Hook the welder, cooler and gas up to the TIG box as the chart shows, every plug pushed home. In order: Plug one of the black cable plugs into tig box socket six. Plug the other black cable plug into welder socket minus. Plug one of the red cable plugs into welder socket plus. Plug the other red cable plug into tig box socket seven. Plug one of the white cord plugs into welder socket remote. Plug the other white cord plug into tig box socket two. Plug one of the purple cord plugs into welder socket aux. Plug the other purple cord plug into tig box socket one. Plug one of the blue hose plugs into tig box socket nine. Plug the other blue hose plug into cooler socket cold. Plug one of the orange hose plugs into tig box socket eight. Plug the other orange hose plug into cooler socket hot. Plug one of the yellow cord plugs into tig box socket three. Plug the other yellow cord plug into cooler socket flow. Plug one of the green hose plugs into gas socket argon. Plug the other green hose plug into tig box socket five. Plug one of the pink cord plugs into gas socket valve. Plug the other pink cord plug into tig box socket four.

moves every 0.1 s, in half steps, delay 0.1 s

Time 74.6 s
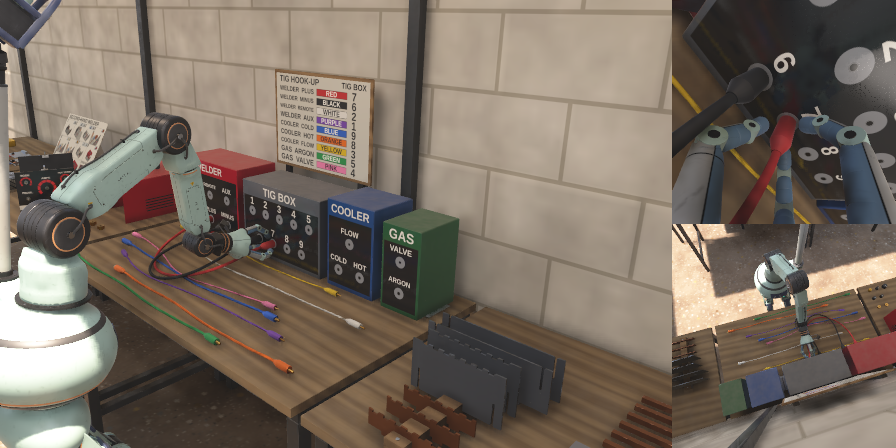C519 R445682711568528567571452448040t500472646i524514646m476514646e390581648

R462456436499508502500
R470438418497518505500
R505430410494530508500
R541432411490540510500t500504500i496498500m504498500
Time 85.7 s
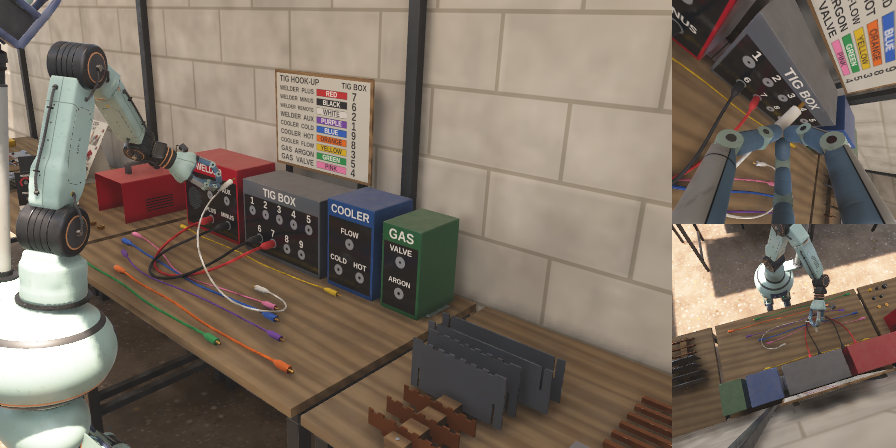C519 R410627699576554537563456436002t500490644i507504644m490503645e353535612

R425536589499488504500t500495503i505502503m498504502
R425536589499486504500t500497502i502501502m500502501
R422538589499486502500t500497502i504502503m498503502
R424540591499486502500t500501499i499499499m502499499
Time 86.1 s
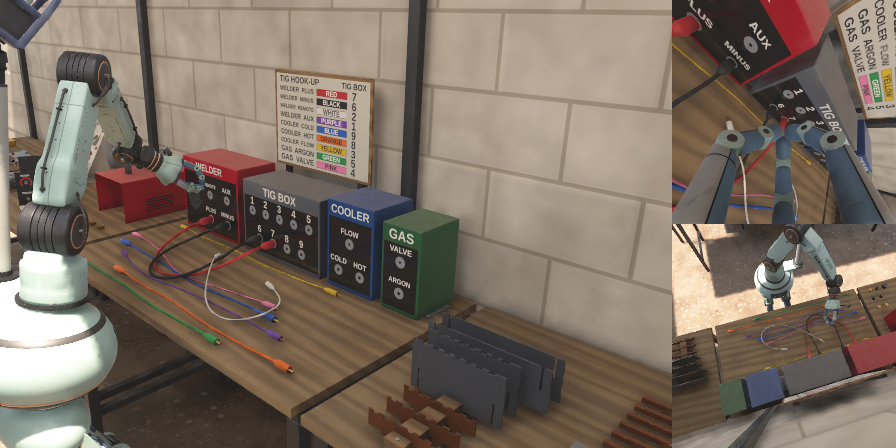C519 R393636719570557543570456443006t500488646i509505645m491505645e350542627

R427542593498488503500t500500501i501500501m499501501
R431544594498488503500t500502500i497498499m503499499
R440548595499486502500t500506498i492496496m507496496
R458552598500488503500t500500501i500500501m500500501
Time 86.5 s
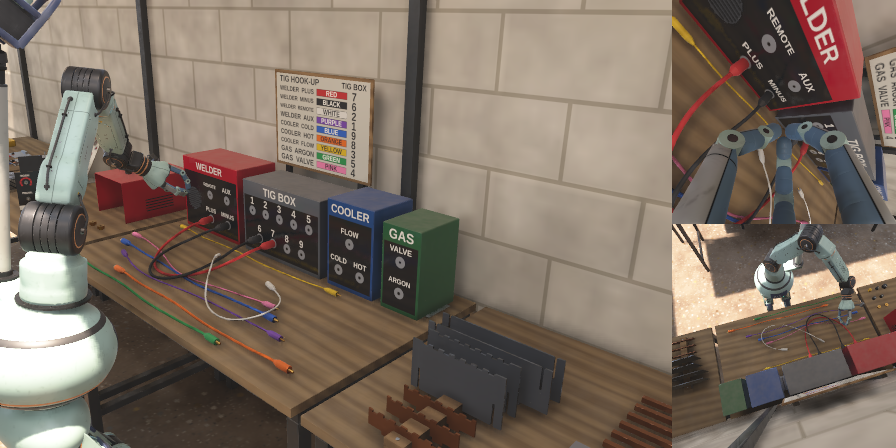C519 R376645740565559548575456451006t500488646i509505646m491505646e344553643

R487550591500492503500t500502499i498499499m502499499
R506528551t500498501i503502502m497502502
R507508515t500500501i502501501m498501501
Rt500499501m498501501
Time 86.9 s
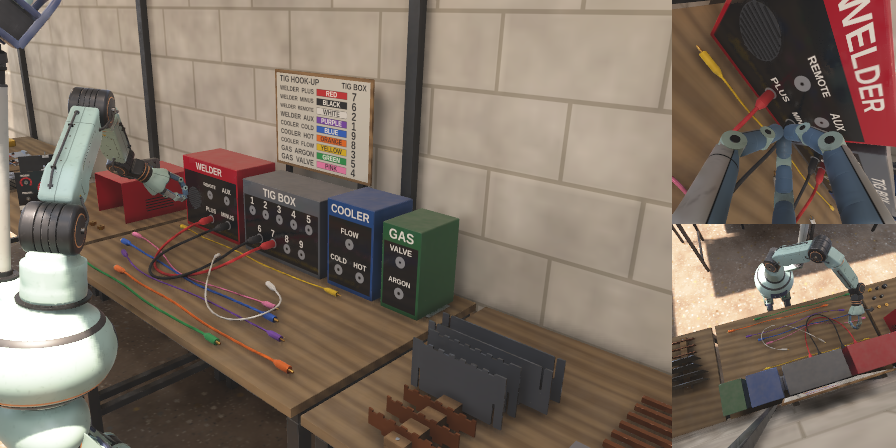C519 R371655758562560551578457455002t500490646i507504645m493504645e342566655

R501498498500498500500
hold
hold
R500500500
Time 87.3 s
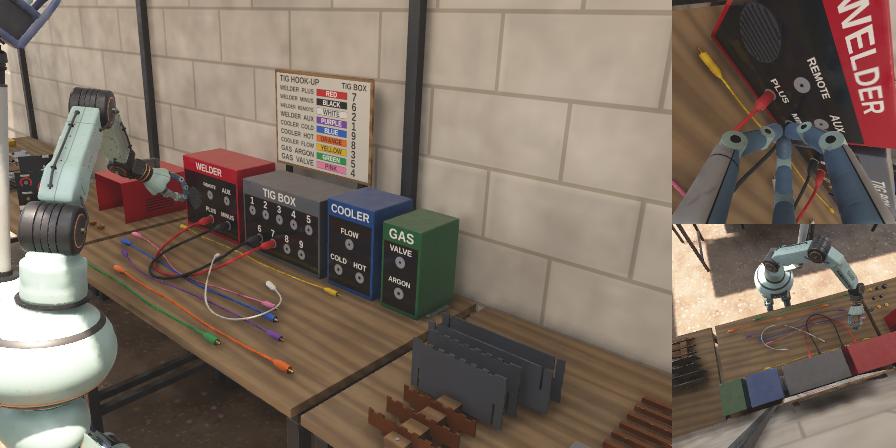C519 R371654757562560551579457456005t500489647i509505646m491505646e342566655

hold
hold
hold
hold
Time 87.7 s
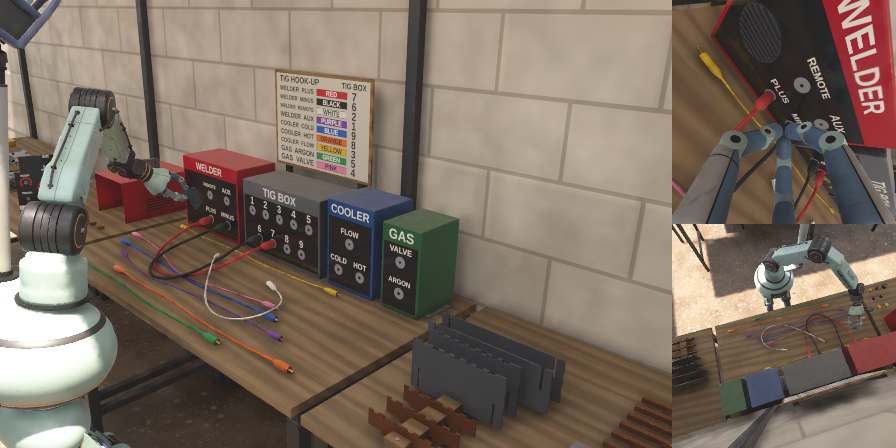C519 R371654757561560551579457456005t500489647i509505646m491505646e342566655

hold
hold
hold
hold
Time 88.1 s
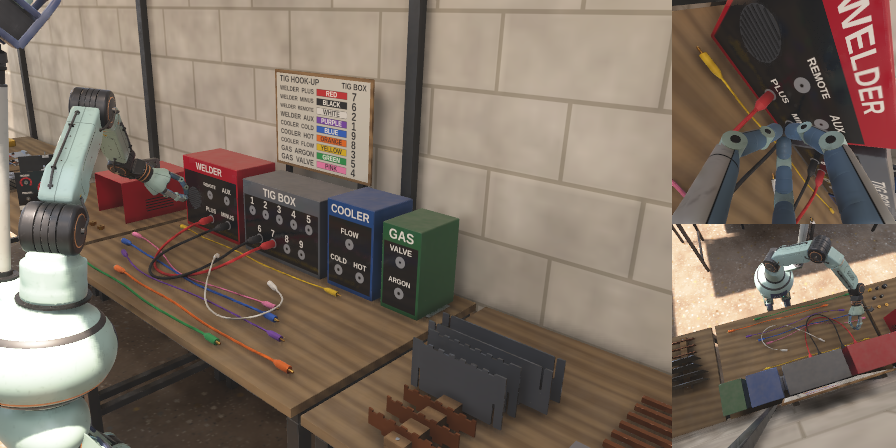C519 R371654757561560551579457456005t500489647i509505646m491505646e342566655

hold
hold
hold
hold
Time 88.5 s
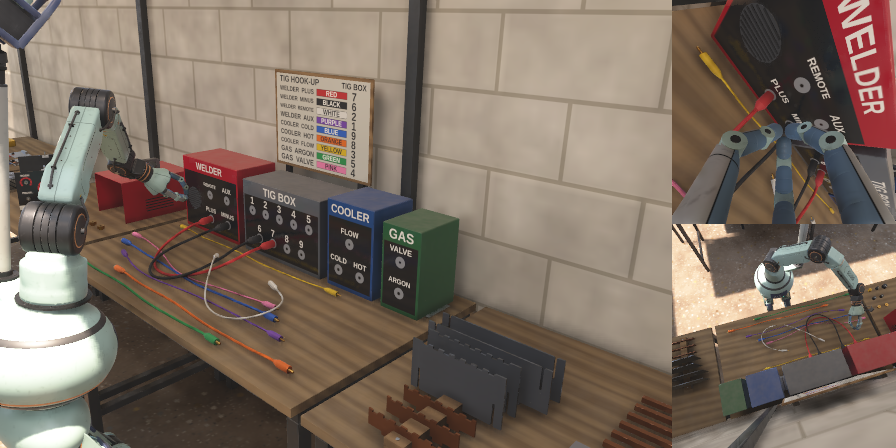C519 R371654757561560551579457456005t500489647i509505646m491505646e342566655

hold
hold
hold
hold
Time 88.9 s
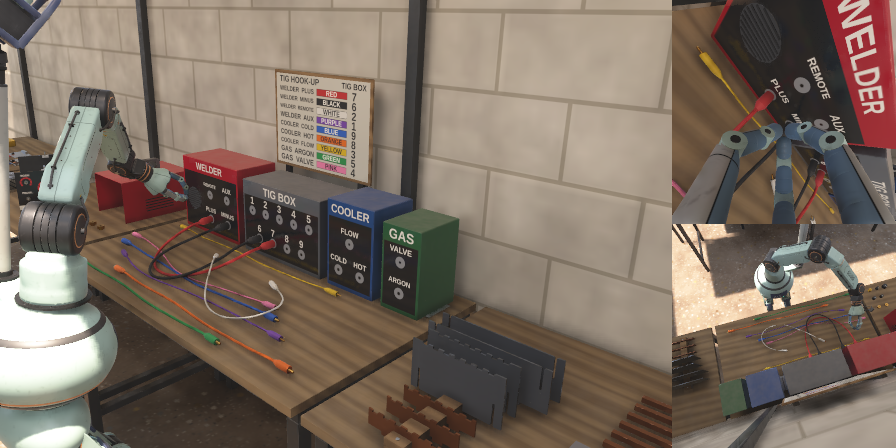C519 R371654757561560551579457456005t500489647i509505646m491505646e342566655

hold
hold
hold
hold
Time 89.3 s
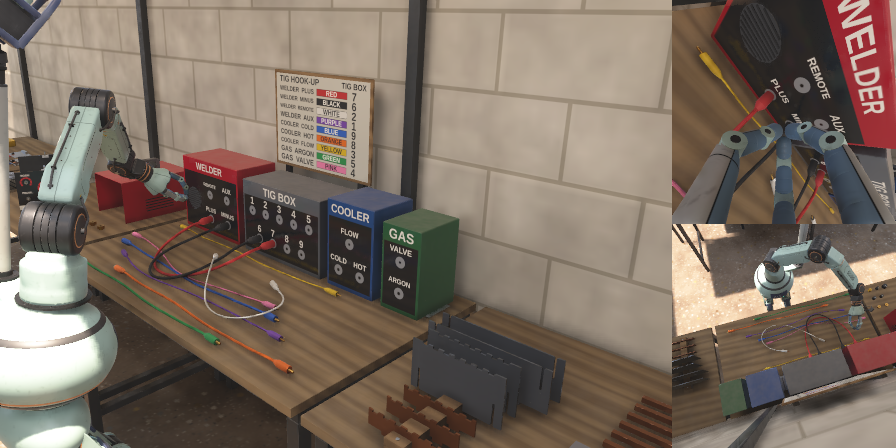C519 R371654757561560551579457456005t500489647i509505646m491505646e342566655

hold
hold
hold
hold
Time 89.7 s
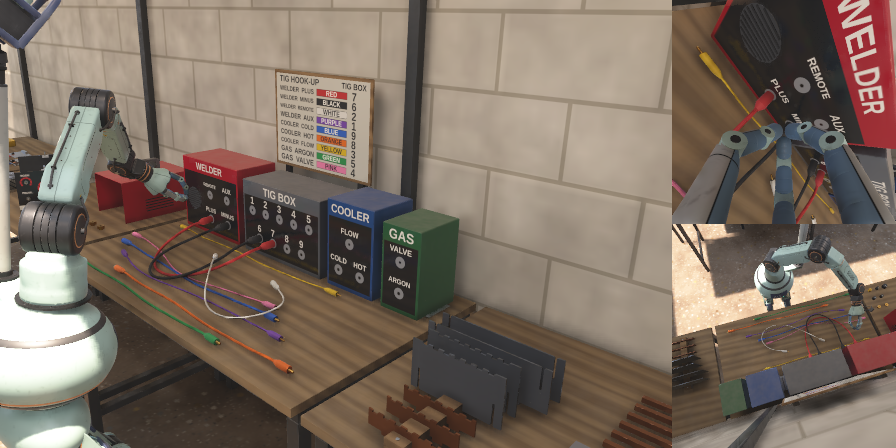C519 R371654757561560551579457456005t500489647i509505646m491505646e342566655

hold
hold
hold
hold
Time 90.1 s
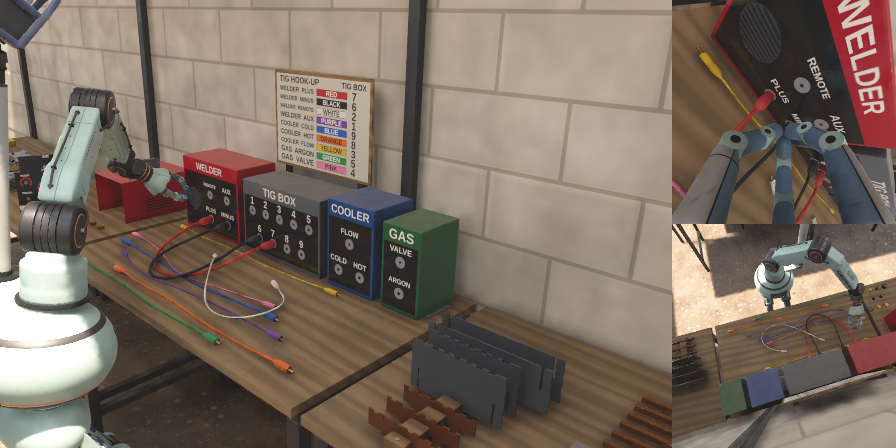C519 R371654757561560551579457456005t500489647i509505646m491505646e342566655

hold
hold
hold
hold
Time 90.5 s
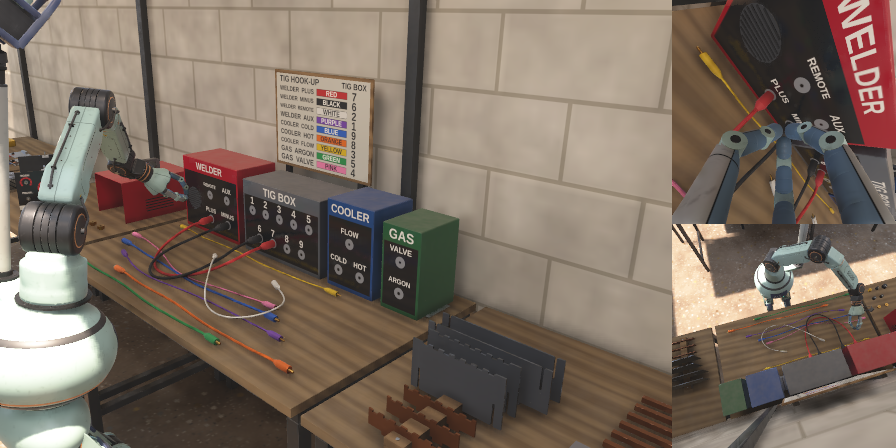C519 R371654757561560551579457456005t500489647i509505646m491505646e342566655

hold
hold
hold
hold
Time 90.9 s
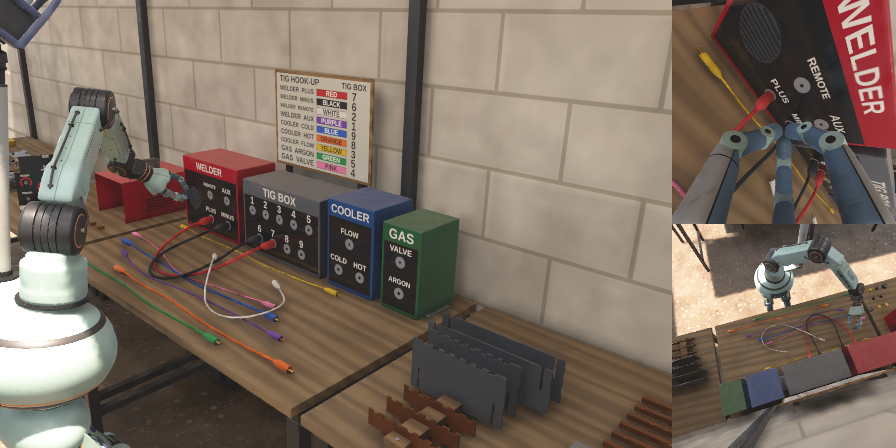C519 R371654757561560551579457456005t500489647i509505646m491505646e342566655

hold
hold
hold
hold
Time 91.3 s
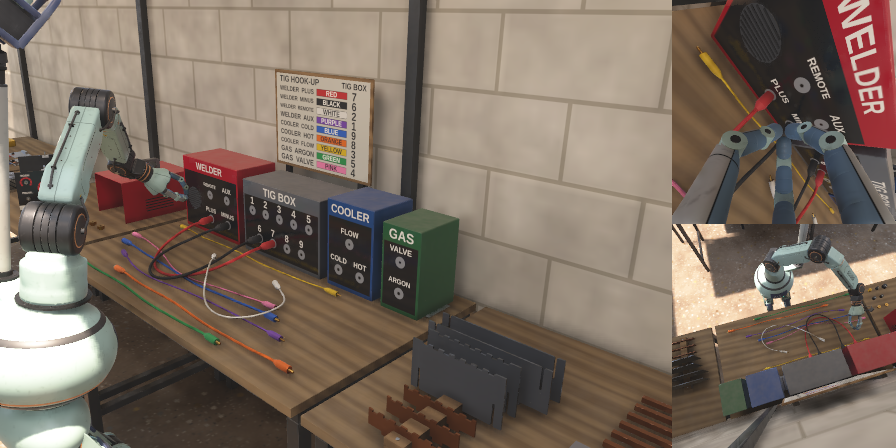C519 R371654757561560551579457456005t500489647i509505646m491505646e342566655

hold
hold
hold
hold
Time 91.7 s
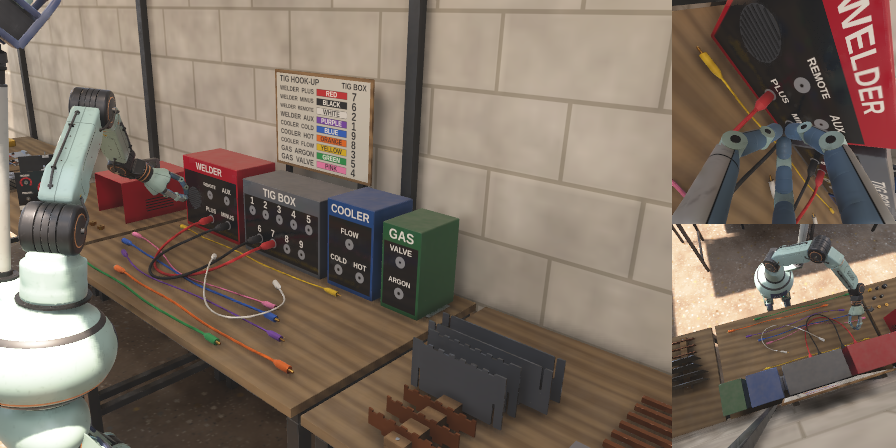C519 R371654757561560551579457456005t500489647i509505646m491505646e342566655

hold
hold
hold
hold
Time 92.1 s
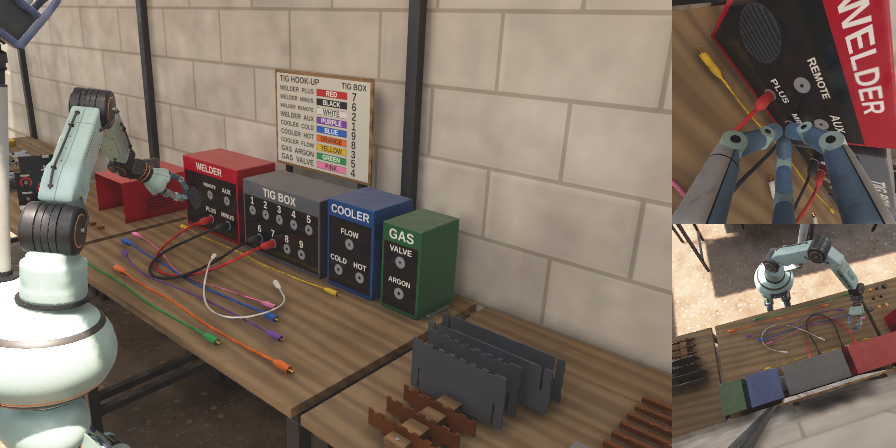C519 R371654757561560551579457456005t500489647i509505646m491505646e342566655

hold
hold
hold
hold
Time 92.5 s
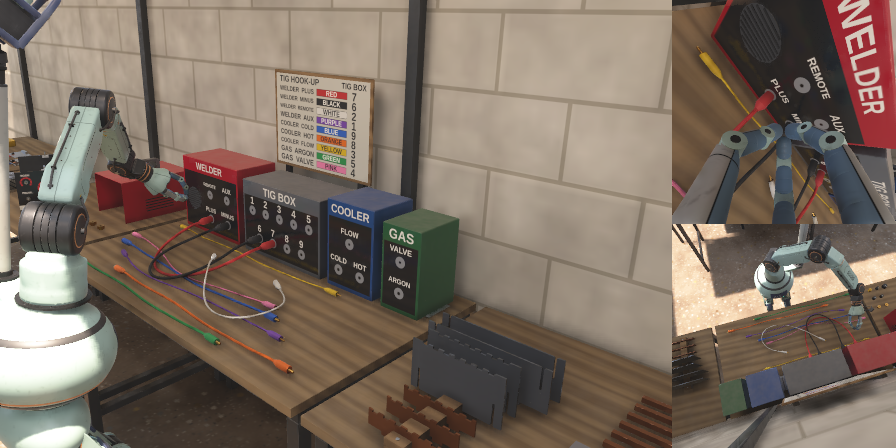C519 R371654757561560551579457456005t500489647i509505646m491505646e342566655

hold
hold
R512506479499490502500t500493500i506504500m494504500
R528512456498478503500t500488500i510506500m490506500
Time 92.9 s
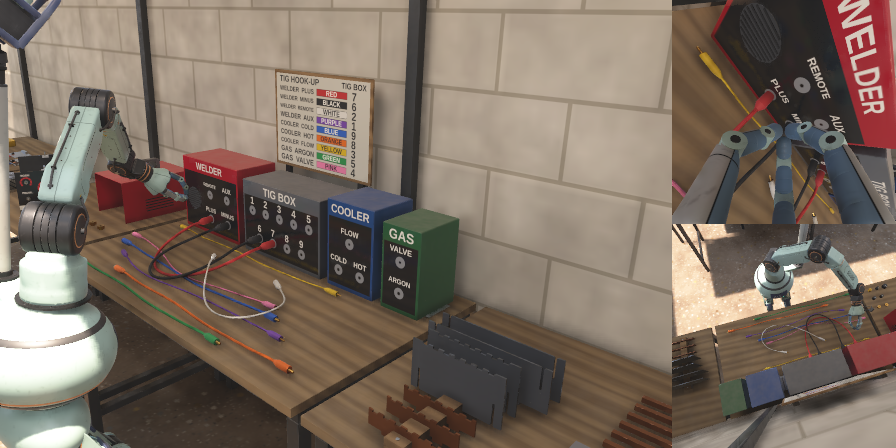C519 R371654757561560551579457456005t500489647i509505646m491505646e342566655

R543514435499468504500
R547518423499462504500
R543520425497464505500
R537518438495468504500
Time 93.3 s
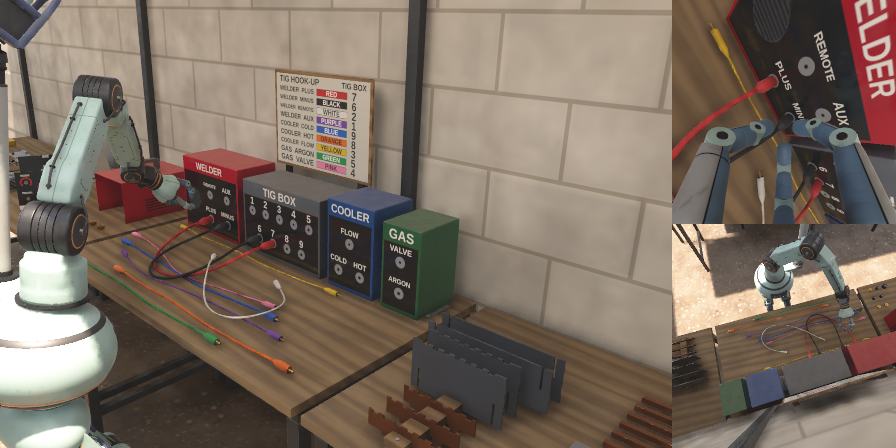C519 R379658745547561563587458475026t500478647i518510646m482510646e351556645

R532516444498472503500
R529514449500474500500
R528514454500474500500
R527514455499474502500
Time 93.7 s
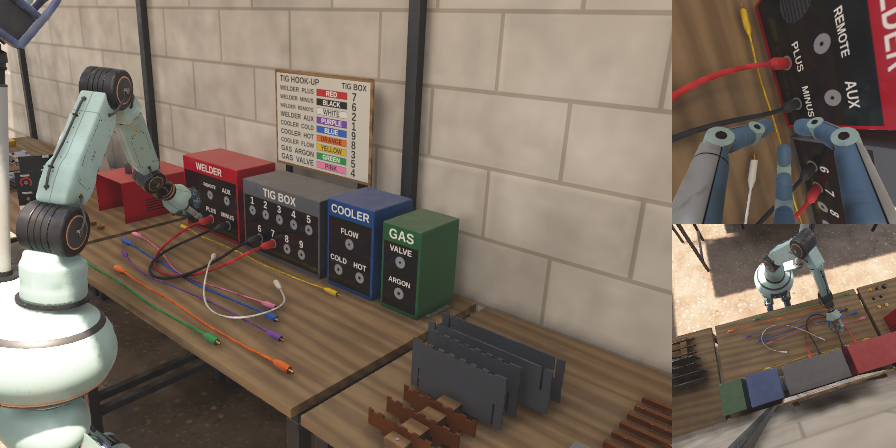C519 R386662731532563571591459495028t500477647i519511646m481511646e359551637

R528514454497474505500
R528512454494474505500
R526512452492474504500
R527512451490472503500
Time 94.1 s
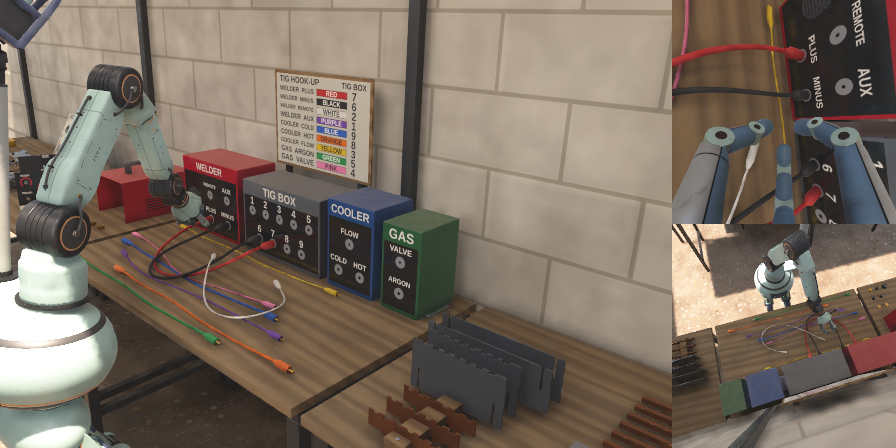C519 R393665721517566573591461514028t500477647i519511646m481511646e367549632

R531514449492470501500
R533516443492468501500
R538520432492464501500
R544520428492462501500
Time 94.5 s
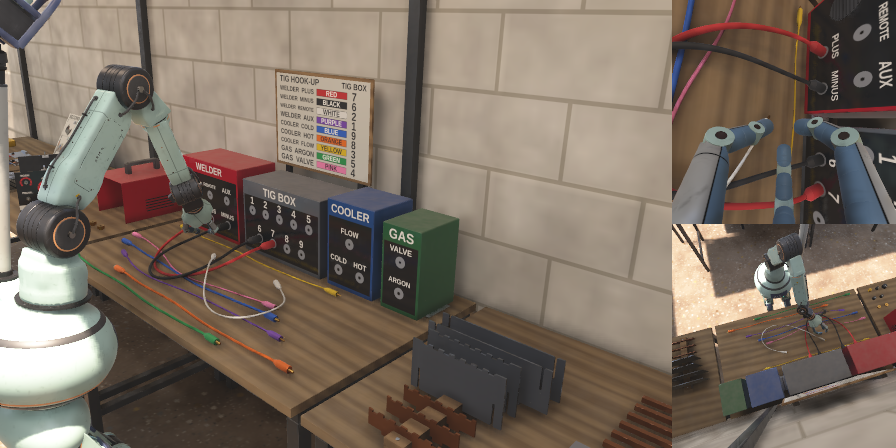C519 R400668709501570571586464535028t500477647i519511646m481511646e375549626

R535518439492468501500
R524514456493476500500
R511506478
hold
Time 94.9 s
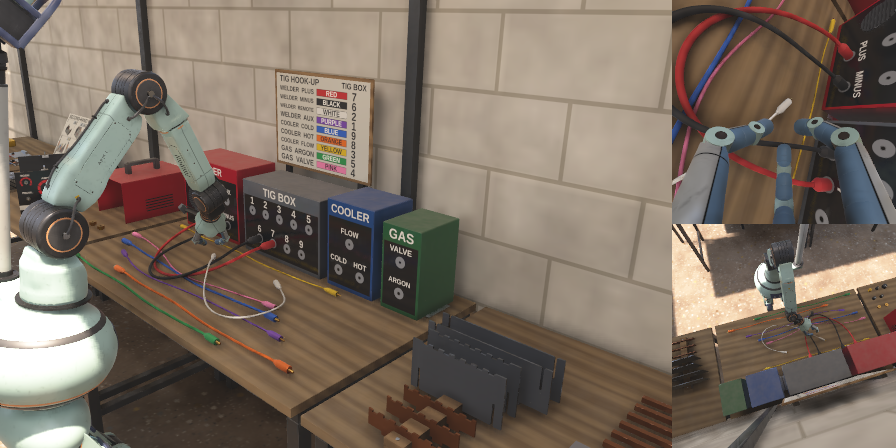C519 R407672696484574566576466556028t500477647i519511646m481511646e384551623

hold
hold
hold
R499506509495498497500
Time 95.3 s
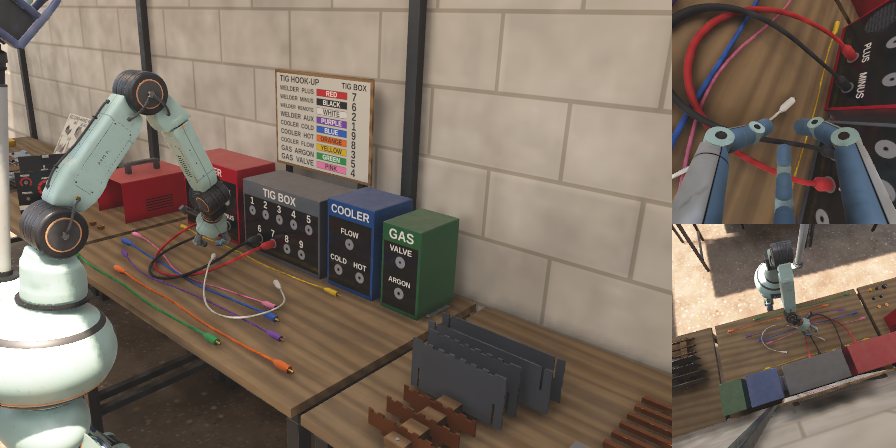C519 R408672695484574565575466557028t500477647i519511646m481511646e384551622

R496510519490498490500
R491514530483498486500
R488518538477496484500
R491518537476494488500
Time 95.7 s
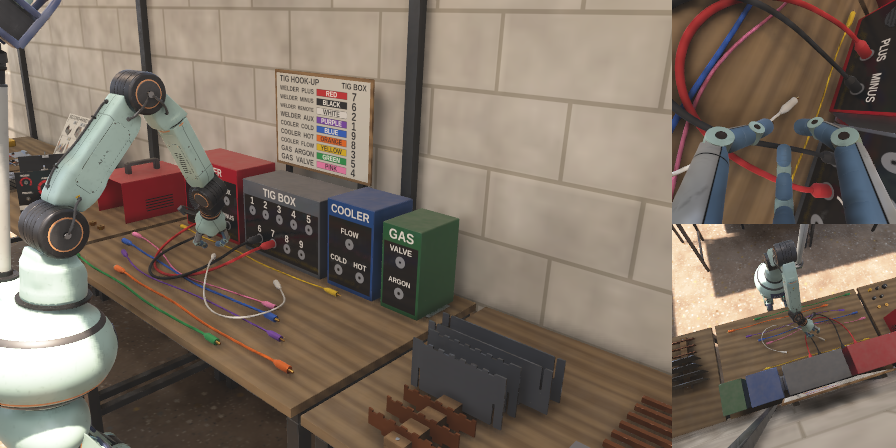C519 R406674699489581557571467562028t500477647i519511646m481511646e382551625

R495514535477492494500
R496514529477494494500
R494514525478498489500
R493512520486502488500
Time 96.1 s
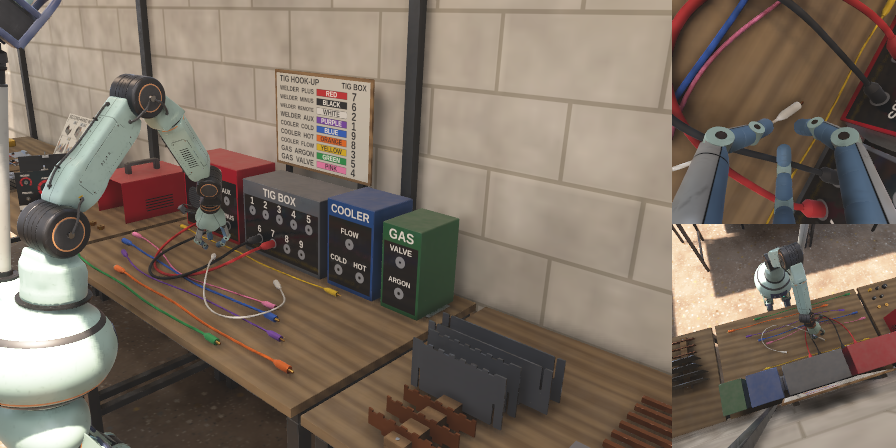C519 R405678707492590542566473570028t500477647i519511646m481511646e379555632

R496506512496502488500
R498502503
R497500500500500497500
R500500500
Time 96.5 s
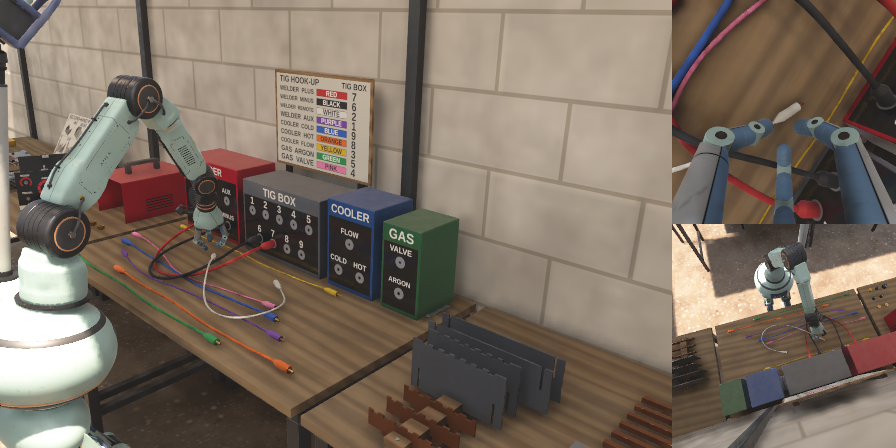C519 R404679709498592539565471570028t500477647i519511646m481511646e377556635

hold
hold
R502506504498498506500
R503514510495496511500
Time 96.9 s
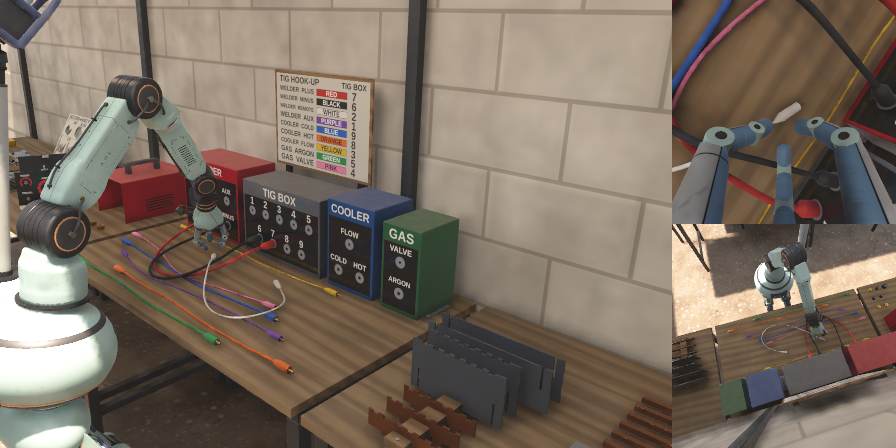C519 R404679709498592539565472570028t500477647i519511646m481511646e377556635

R504532515496498512500
R502544521503500510500
R499546519508500503500
R498540513508502496500
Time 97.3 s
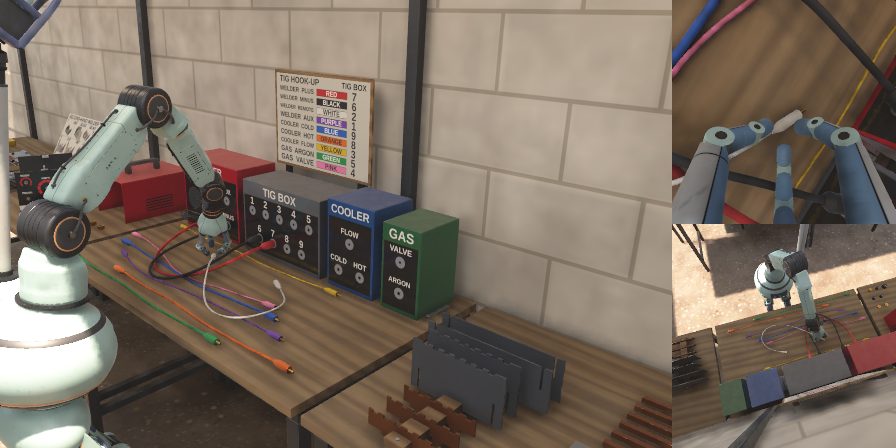C519 R405687713491592538566477572028t500477647i519511646m481511646e381562639

R497528508507504490500
R498514503505506489500
R497506500
hold
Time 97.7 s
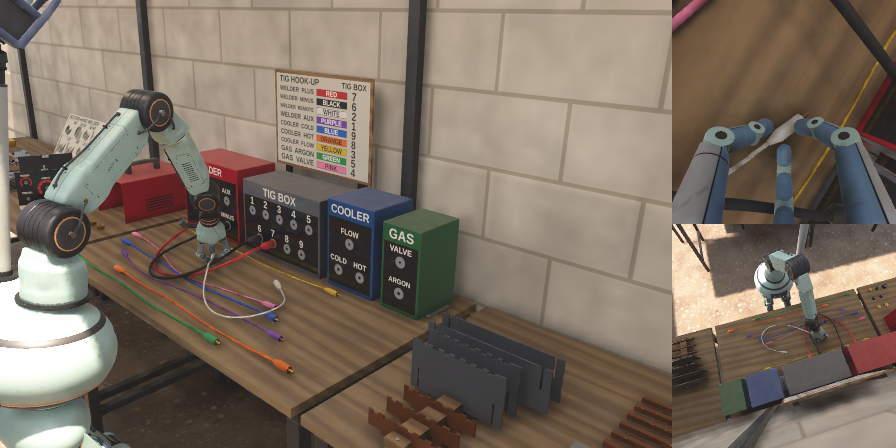C519 R404692714497591542567470568028t500477647i519511646m481511646e381565642

hold
Rt500506500i495497500m505497500
Rt500504500i498499500m501499500
Rt500506498i493496497m506496497
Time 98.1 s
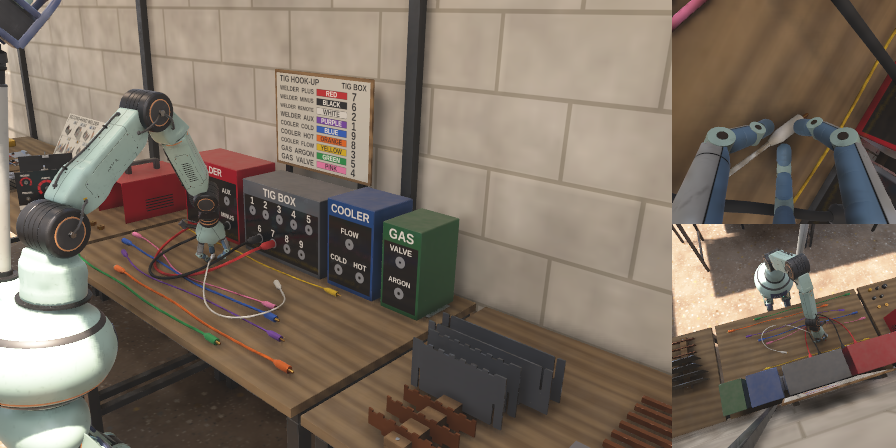C519 R404692715497591542567470568024t500480647i517510647m483510647e381565642

Rt500506500i500501500m504498500
Rt500505500i501500500
Rt500499500i500500501m499501501
R500502500t500503497i494496497m505496496
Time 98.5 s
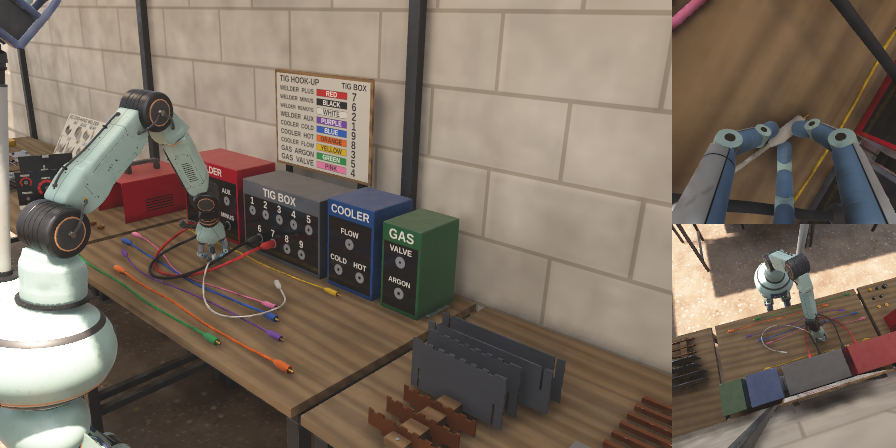C519 R404692715497591542567470568018t500485647i516509646m485509647e381565642

Rt500504497i492495496m507495495
Rt500504498i494497497m504497497
Rt500504499m504497499
Ri498499500m503497499
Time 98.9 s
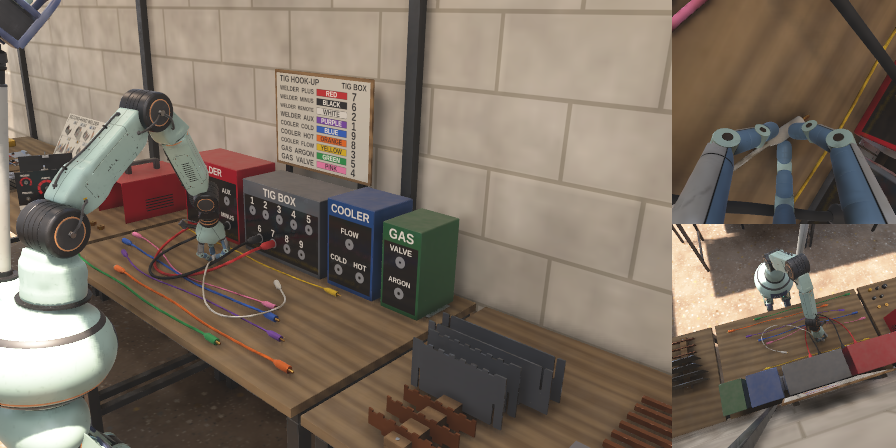C519 R404692715497591542567470568014t500485646i512507644m487508645e381565642

hold
R500502500t500504498i499498500m504497498
hold
R500502500
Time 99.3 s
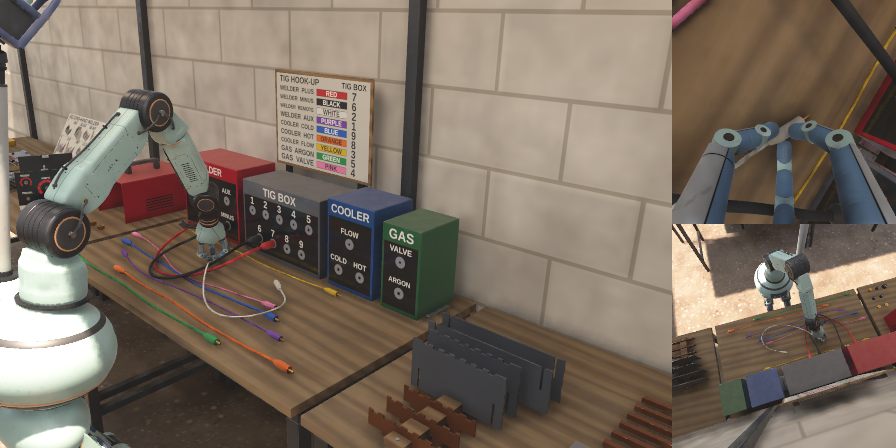C519 R404692714497591542567470568013t500485646i512508644m487508645e381565642

R500494497m504496498
R497484493
R495470489t500504499i496498499
R494458484t500505498i495498498m505495497
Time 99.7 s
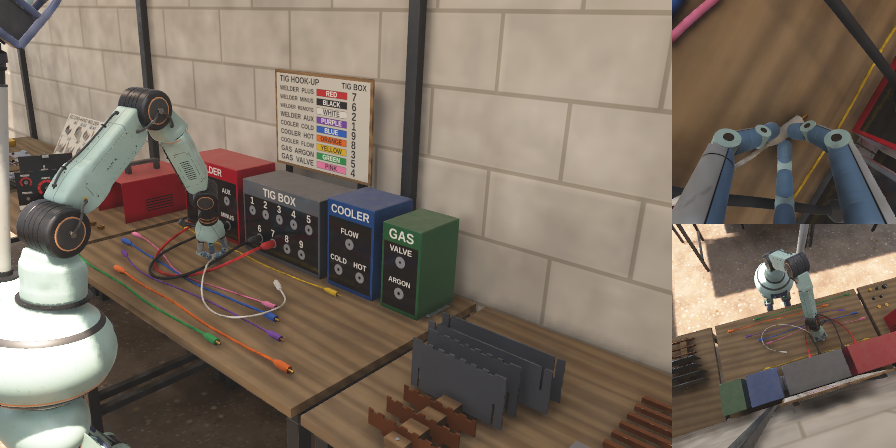C519 R404690713497591542567470568012t500486645i511506644m488508645e380564641

R494454484t500506497i495497497m506494496
R494458484500500500500t500506498i497498499m506494497
R497476490t500504499i501500501m504495498
Ri502501502
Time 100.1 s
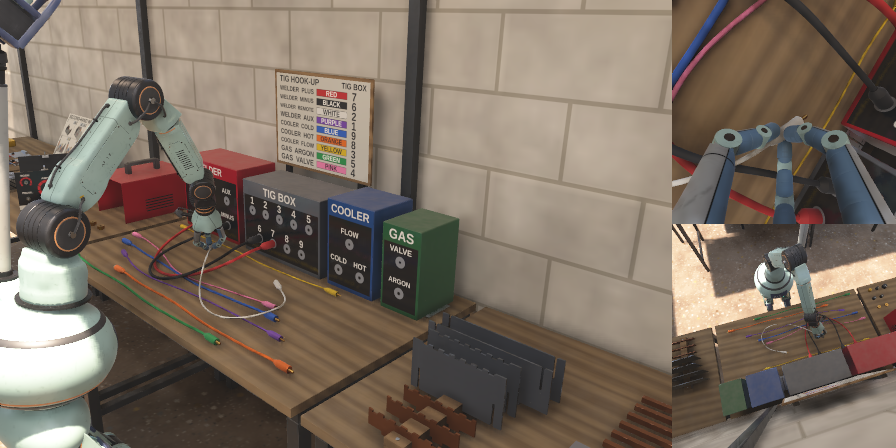C519 R403680710498590543567469568008t500486646i507504643m488508645e377557636

R500500500t500503499i499500500m504498498
Rt500503499i497498499m504499499
Rt500499502i501501503m499502503
Rt500499501i500500501m499501501
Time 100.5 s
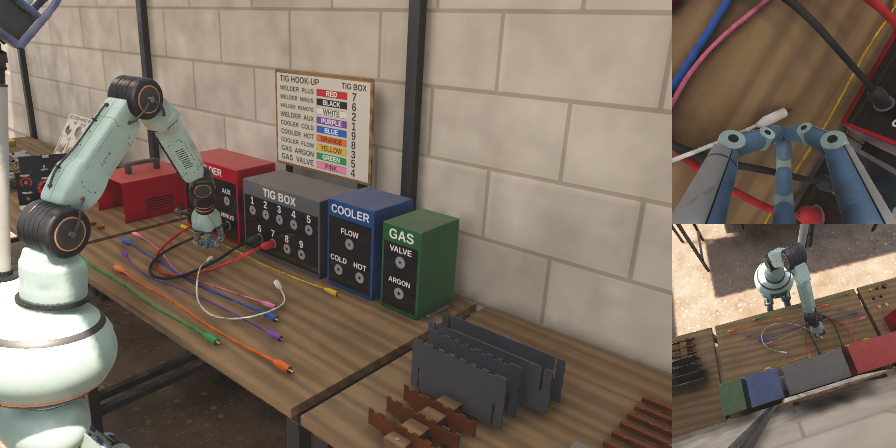C519 R403680710498590543567470568001t500491644i507504644m493504643e377556635

Rt500498502i502501502m498501503
Rt500503499i496498498m503498499
Rt500499501i501501501m498501501
Rm499501501
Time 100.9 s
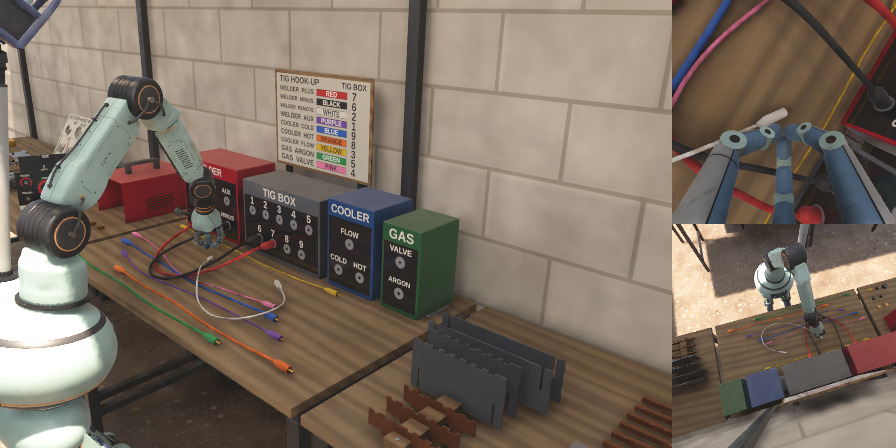C519 R403680710498590543567470568002t500491646i507504645m492505645e377556635

hold
hold
R500498500504504508500t500496500i504502500m497501500
R500496503510508514500
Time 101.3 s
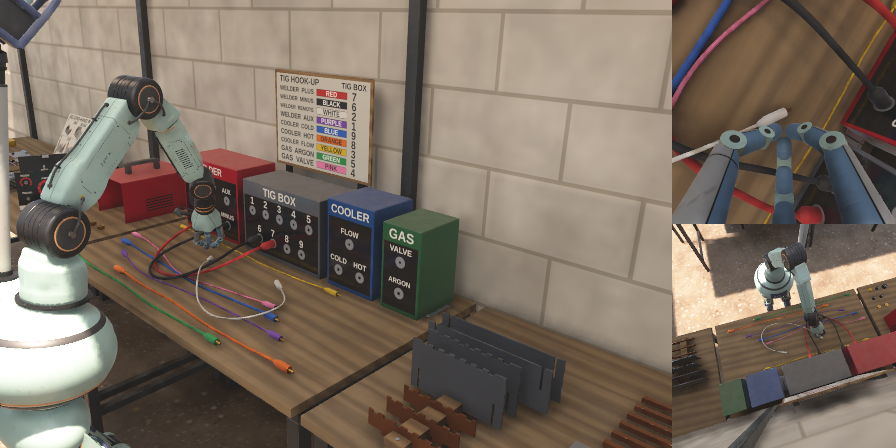C519 R403680710497590543567470568006t500489647i509505646m490506647e377556635

R500496503516508519500m498501500
R502498504522510518500t500499500
R501502506524514512500
R498506506522518503500
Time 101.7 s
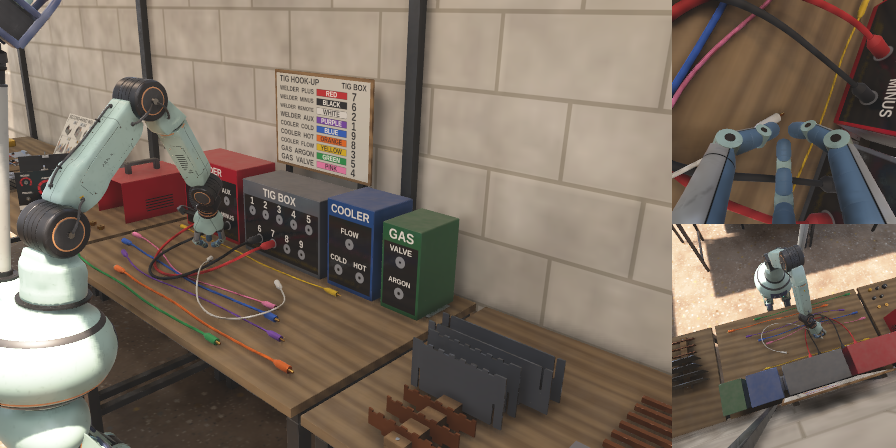C519 R403679711490583554575471559013t500485646i513507646m488507647e380557634

R497514508519524501500
R498524510514528500500
R501540513509522501500
R502552511508514503500
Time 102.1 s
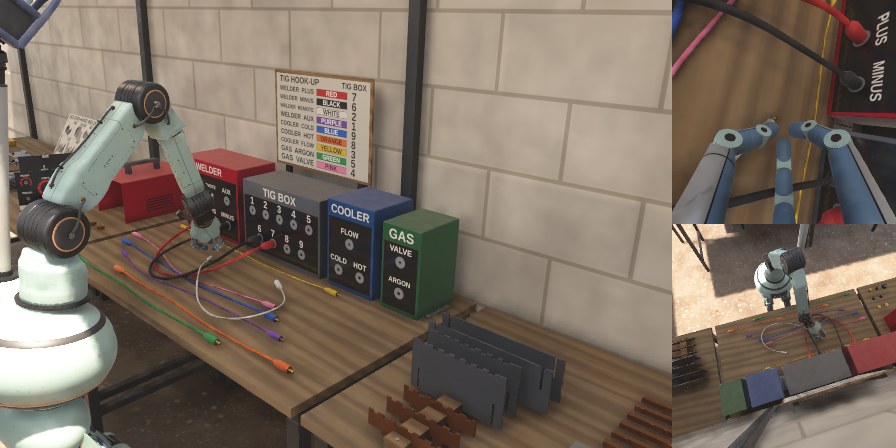C519 R402684713499576565585466541013t500485647i513507646m488507647e381559636

R501542508
R499524504502502501500
R487510501
R476504500
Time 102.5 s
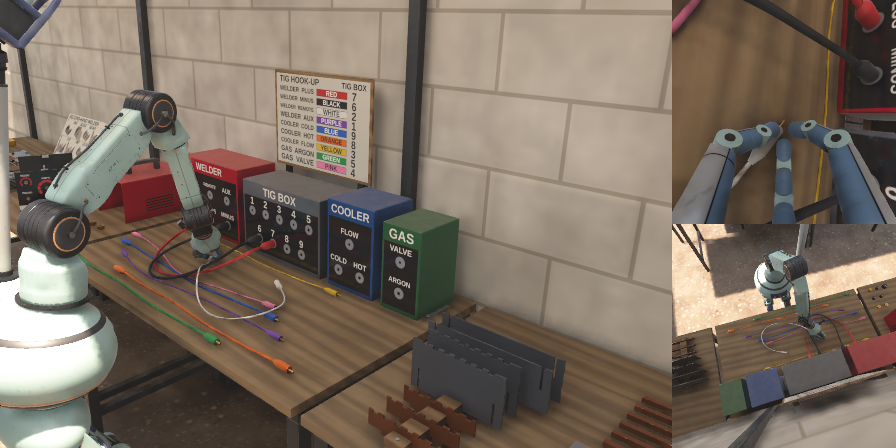C519 R402691714500574567587467537012t500486646i513507646m488507647e383565641

R470500501
R470500501
R468500500m499499500
R473500500t500494500i505503500m493502500
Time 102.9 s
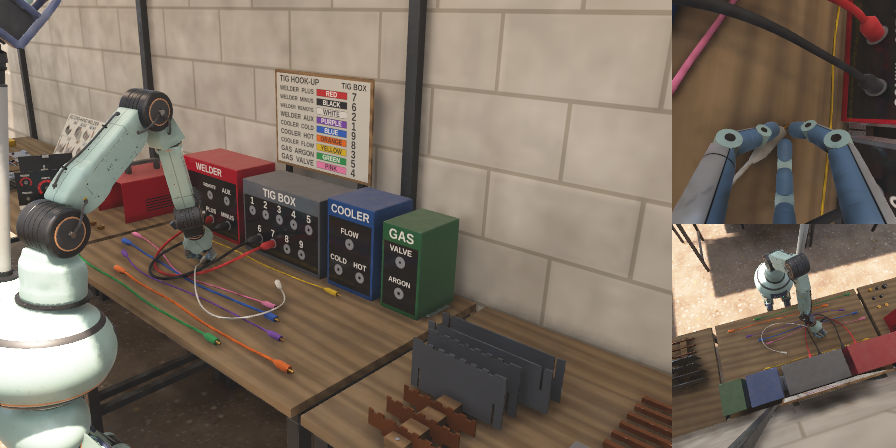C519 R395692714500574567587467537013t500485646i513507646m488508647e381565642

R483498500t500493500i506504500m491504499
R494494498m490504500
R504496488t500497500m492503500
R507498476m498500500
